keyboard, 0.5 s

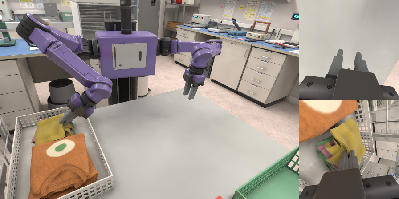R -324 444 550, -73 64 -22, -62 -76 -19, 5. L 217 402 746, -8 100 4, -49 -8 87, 30. Base. Camera 1319, 3 51 86, 100 -5 0

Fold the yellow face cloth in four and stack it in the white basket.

R> a5 f3 s7 x5
